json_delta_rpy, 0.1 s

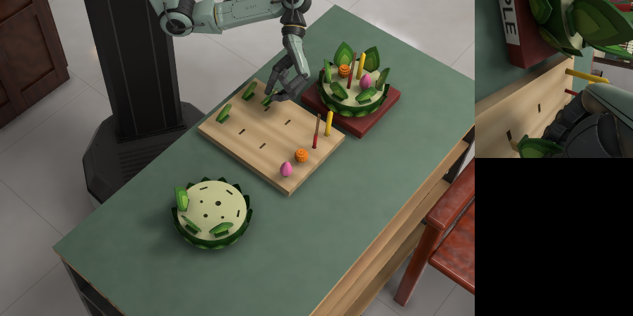R 411 326 98, 31 -78 -55, 80 52 -29, 3, tips 19 42 149, 32 63 151, 8 65 149, -14 48 76. Base. Camera 1549 -83 1480, -56 15 -81, 27 96 -1

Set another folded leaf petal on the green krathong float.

{"arm": {"position": {"x": -0.1, "y": -0.5, "z": 1.3}, "grip": 0.00, "middle": {"middle_x": 0.5, "middle_y": -1.0, "middle_z": -0.7}}}
